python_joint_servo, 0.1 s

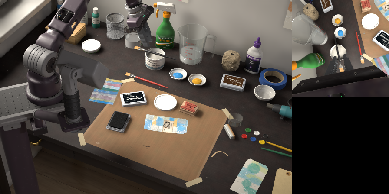R joints -38 59 11 79 -42 41 -59, 582 294 130, 31 -11 -95, -69 -71 -14, 24. Camera -18 -1192 1297, 28 68 -68, 94 -35 3
arm.servo_j([-0.659, 1.038, 0.186, 1.384, -0.741, 0.707, -1.036])
arm.gripper.move(0.024)

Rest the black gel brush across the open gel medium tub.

arm.servo_j([-0.674, 0.928, 0.162, 1.539, -0.732, 0.668, -1.003])
